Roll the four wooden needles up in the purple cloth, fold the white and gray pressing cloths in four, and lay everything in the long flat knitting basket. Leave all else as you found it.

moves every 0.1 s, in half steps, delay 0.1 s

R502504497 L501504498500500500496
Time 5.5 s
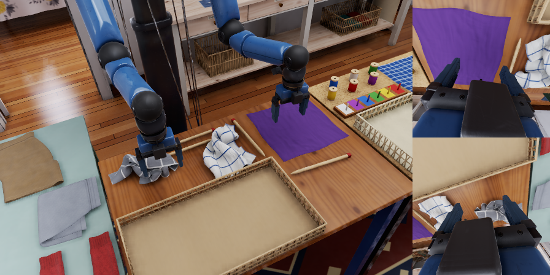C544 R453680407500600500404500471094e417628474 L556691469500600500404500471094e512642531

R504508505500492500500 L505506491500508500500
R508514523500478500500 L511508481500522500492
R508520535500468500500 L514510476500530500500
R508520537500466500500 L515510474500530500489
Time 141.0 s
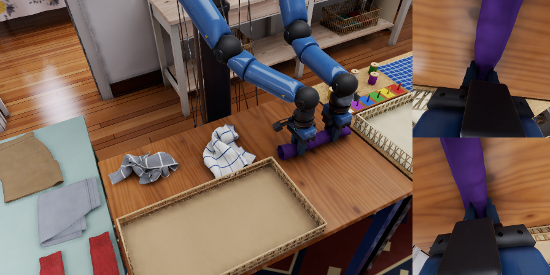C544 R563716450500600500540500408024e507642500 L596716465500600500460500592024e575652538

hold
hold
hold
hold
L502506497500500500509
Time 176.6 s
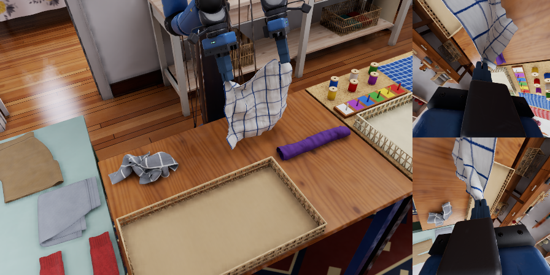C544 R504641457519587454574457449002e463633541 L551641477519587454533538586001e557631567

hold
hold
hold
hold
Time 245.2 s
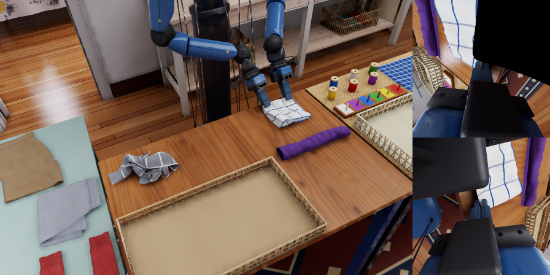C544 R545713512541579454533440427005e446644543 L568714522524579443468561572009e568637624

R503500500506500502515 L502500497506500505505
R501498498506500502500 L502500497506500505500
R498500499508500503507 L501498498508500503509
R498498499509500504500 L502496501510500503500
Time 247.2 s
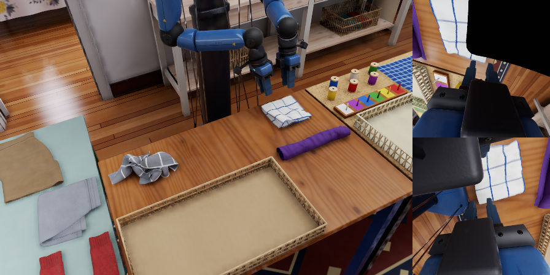C544 R544698515525596490540480411026e455646544 L567698525508598480460522589026e560641613

B500498500
B500491500
B500480500
B500470500
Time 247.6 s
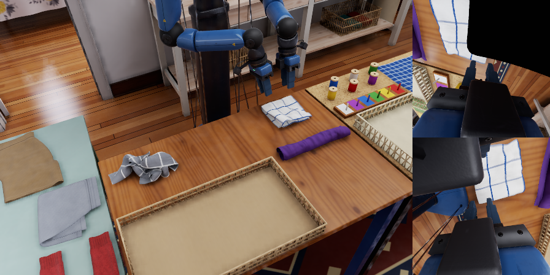C544 R542698514525596490540480411026e452646543 L566699524508598480460521589026e556641612

B500461501
B500455501
B500450500
B500449500
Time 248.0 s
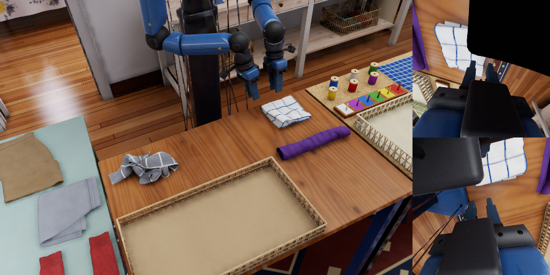C544 R525698507525596490540480411026e434646535 L549698517508598480460522589026e538641604

B500449501
B500451501
B500455500
B500460500
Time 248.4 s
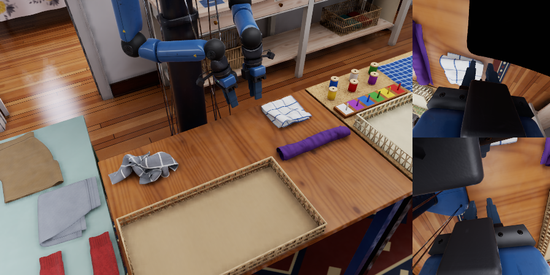C544 R505698498525596490540480411026e414646526 L528698508508598480460522589026e518641595

B500467500
B500476500
B500486500
hold
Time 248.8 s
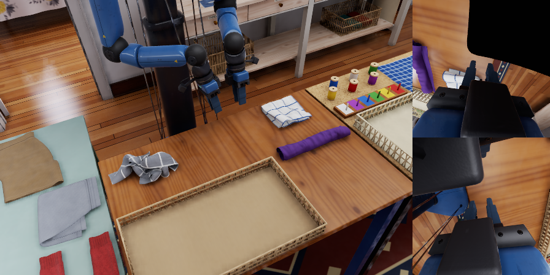C544 R492698492525596490540480411026e403646522 L515698502509598480460522589026e508641591

hold
hold
hold
hold
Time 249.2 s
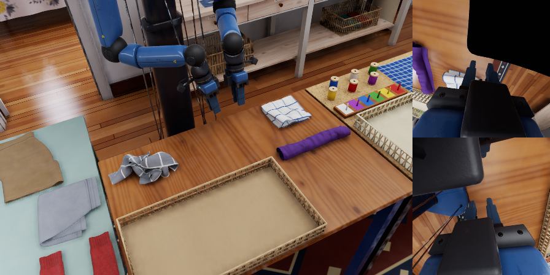C544 R493698492525596490541480411026e404646522 L516699503508598480460522589026e508641591

hold
hold
hold
hold
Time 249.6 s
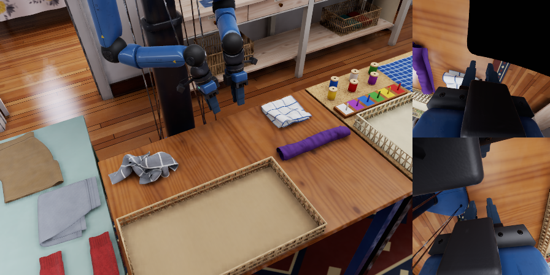C544 R492698492525596490540480411026e403646522 L515698502508598480460522589026e508641591

hold
B500500493
B500500478
L500502497 B500500460
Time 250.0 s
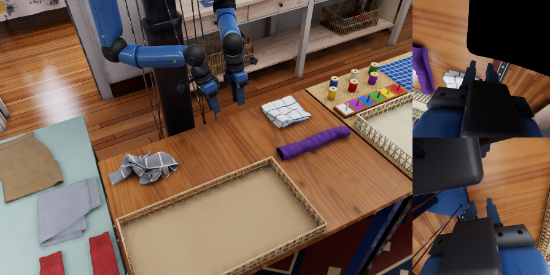C544 R491698492525596490539480410026e402646523 L515698501508598480461522590026e509641589

B500500448
B500500443
B500500446
B500500455
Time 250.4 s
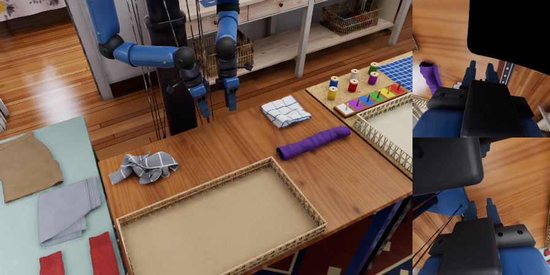C544 R480698486523596486524480405026e397646532 L505698492505598479476522595026e513641579

B500500472
B500500489
hold
hold
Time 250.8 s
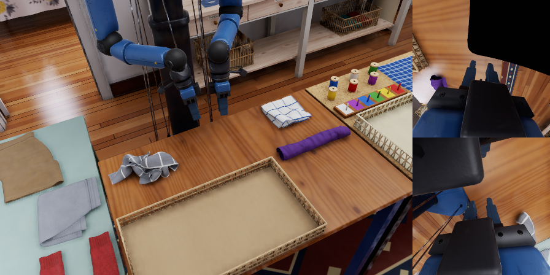C544 R474698484522596484517480403026e396646535 L500698488503598479483521596026e514641576

hold
hold
R474496478503514499500 L489500491501488503500
R450490460504528500500 L476496486501478503500
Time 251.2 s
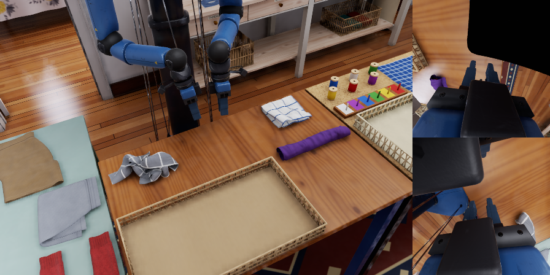C544 R474698484522596484516481403026e395646535 L500698488503598479482521596026e514642575

R441490454506532500500 L470496483501476503500
R443492455504532500500 L470498483500474504500
R444492457504532500500 L470500483502474505500
R443492459506532500500 L470500483503474503500
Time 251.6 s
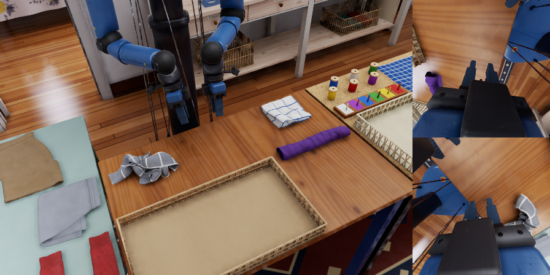C544 R461695475519597483492485402026e395645538 L493697485504598480463520591026e515643569

R443494459506532502500 L470500483503474503500
R445494460504532502500 L468500482500474504500
R445496460504532500500 L468502482500474504500
R445498460504532500500 L466500482502476505500
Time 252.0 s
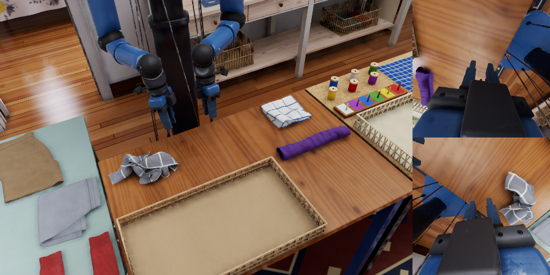C544 R448692466514598483468489406026e397645539 L486696482505598482445518581026e514645562

R446498462506532502500 L466500482502476505500
R446498464506532502500 L466502484503474503500
R446500464504532500500 L465502481501474503500
R446500464504532500503 L465502481500474504500
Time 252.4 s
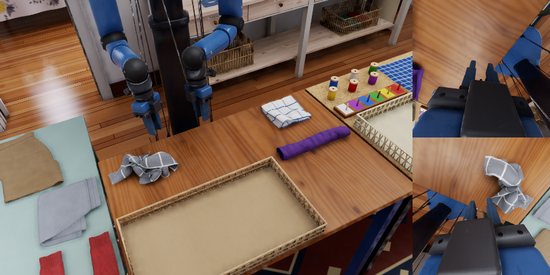C544 R436691458510598484446492416026e400646537 L478696479506599484429515569026e511646554

R447500465506532500500 L464504483502476505500
R447502467506532500500 L462504482502476505500
R446504469504532502500 L462502482500474504500
R448504470504530502503 L462502482500474504500
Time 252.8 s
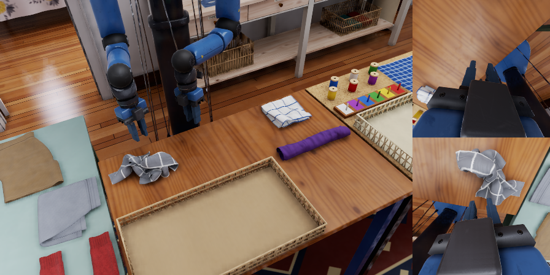C544 R424691451507599486427496432028e402646532 L470696475506599486417512554026e508646547

R448504470504530500500 L460504481500476504500
R448504470504532500500 L461504479500478504500
R450506470504532500500 L459506479500478506500
R450506470503532497500 L458506480500476506500
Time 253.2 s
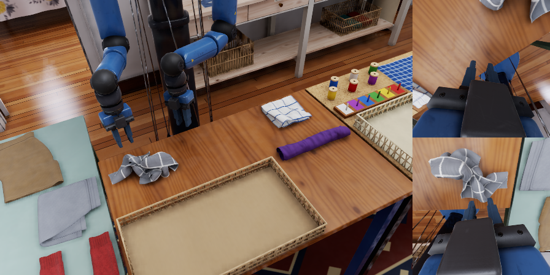C544 R412691445505599488413498451029e402646526 L461696471505599487408509537026e503645541

R449508472503532497500 L458506480498476506500
R449510472503532499500 L456508480498478506500
R451510473503532499500 L456510480500478506500
R451512473504532500500 L455508479499478508500
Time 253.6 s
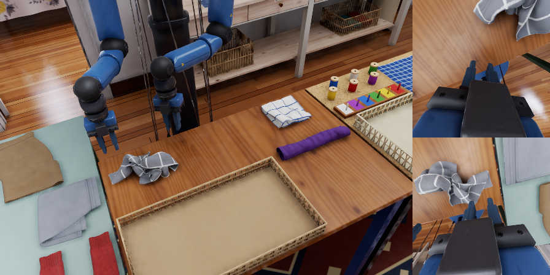C544 R401692439504599489403501475029e402645521 L452697467503599486402506520026e498644535

R450514475504532500500 L453508478498478506500
R450514475503532499500 L453510478498476506500
R452514476503532499500 L453512478500476506500
R452514476503532497500 L453512478500478506500
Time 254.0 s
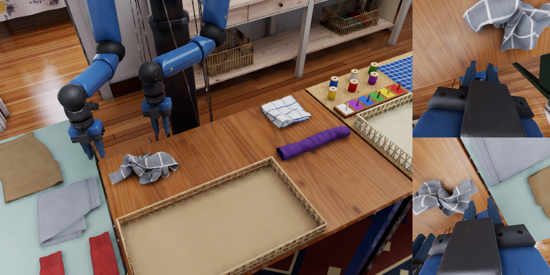C544 R390694434503600491400503499029e400644514 L441698463501599485400501502026e492642529

R452516476503532497500 L450510479498478506500
R456516480504528500500 L454510481498478506500
R473512487502518501500 L471508486
L490504494499496502500
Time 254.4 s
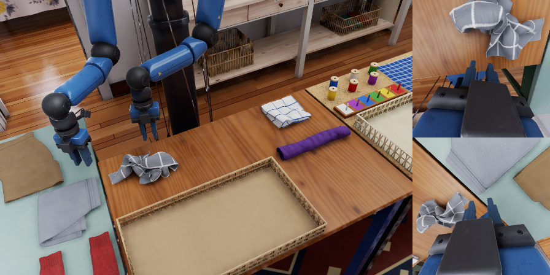C544 R380697430503600494402504521029e397643508 L431700459500599484401498485026e486639524

L501502498
hold
hold
hold
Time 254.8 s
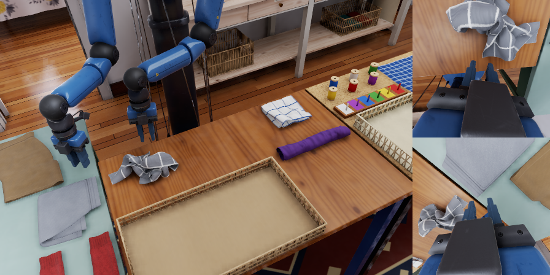C544 R380697430503600493403504523029e397643508 L431700459499599484401497485026e486640524

L502512494497500512500
L505518493493498523500
L505518493489498526500
R501502498 L503516493489498526497
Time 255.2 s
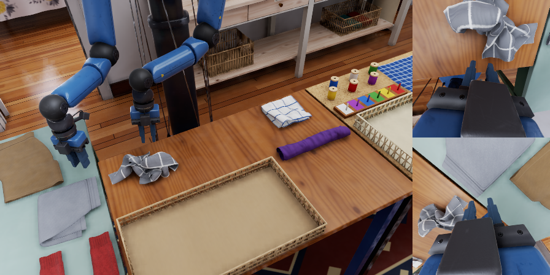C544 R379697430503600493403504523029e397643508 L432702458487597479403483484026e492642528

L500516494491498527500
L499516493492498525500
L499518493493498517500
L499520493
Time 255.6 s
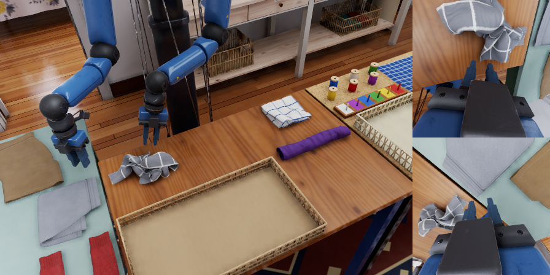C544 R379697430503600493403504523029e397643508 L432704458472592474407467484023e497644534

L496522494499500502500
L496522494501500503500
L496520494501498503500
L494520493
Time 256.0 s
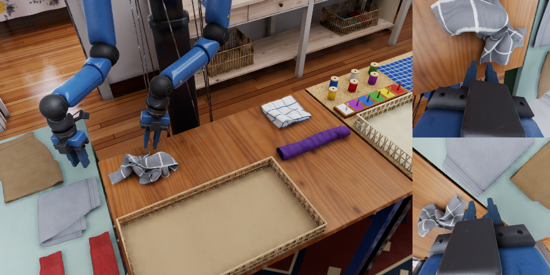C544 R379697430503600493403504523029e397643508 L431708457469591473408464484023e497644533

L492522492499500502500
L490522492499498502500
L489522491501498503500
L486520492
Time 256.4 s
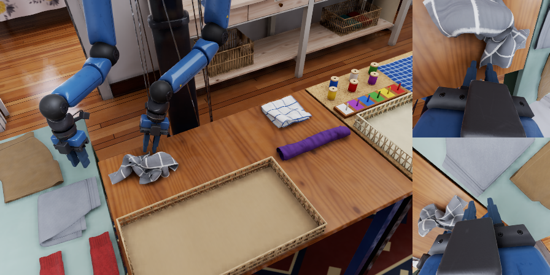C544 R379697430503600493403504523029e397643508 L429712456469591472409463483023e495643531

L492514494
hold
hold
hold
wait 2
